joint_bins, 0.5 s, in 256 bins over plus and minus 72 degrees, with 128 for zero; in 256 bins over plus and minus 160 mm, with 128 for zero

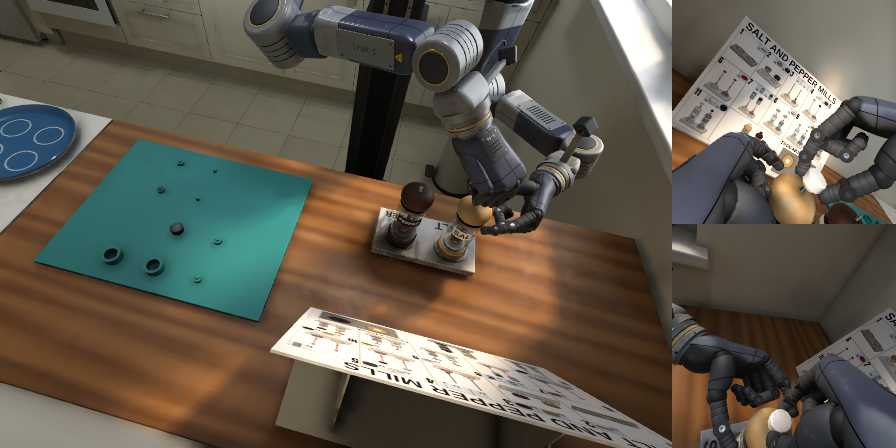R joints -12 71 -62 59 62 -62 13, 506 229 1041, -15 14 -98, 60 80 3, 8, tips 15 31 124, 15 63 126, 7 45 63, -10 43 56, -22 42 51. L joints 58 11 -24 88 82 -73 3, 502 240 1004, 25 -95 -21, -97 -25 0, 51, tips 15 -2 124, 15 -92 125, 6 -43 74, -10 -40 66, -21 -39 59. Torso joints 653. Base. Camera 928 48 1463, -57 -8 -82, -24 97 7

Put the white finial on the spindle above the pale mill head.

128 127 128 128 128 129 128 0 128 128 128 128 128 128 128 128 128 128 128 128 128 128 128 128 128 128 128 128 128 128 133 128 128 128 128 128 128 128 128 128 128 128 128 128 128 128 128 128 128 128
